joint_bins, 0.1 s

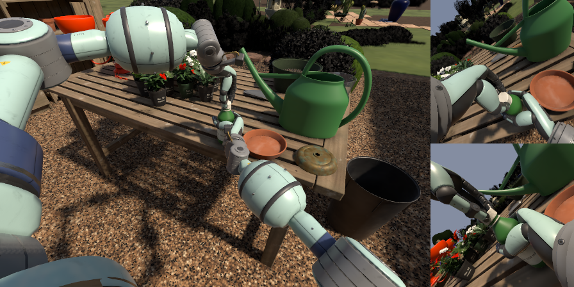R joints 54 -19 -67 51 -41 -29 168, 646 327 845, 34 94 -8, 94 -34 3, 14, tips 15 32 122, 21 65 123, 4 58 122, -12 64 122. L joints 113 52 -109 96 75 -63 55, 637 290 916, 0 -3 -100, -99 -11 0, 24, tips 15 -26 124, 21 -64 125, 4 -65 124, -12 -62 122. Torso joints 244. Camera 121 42 1202, 68 39 -62, 49 -87 -1

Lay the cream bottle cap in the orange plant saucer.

128 128 128 128 128 128 128 0 128 128 128 128 128 128 128 128 128 128 128 128 128 118 127 124 124 104 168 24 128 128 128 128 128 128 128 128 128 128 128 128 128
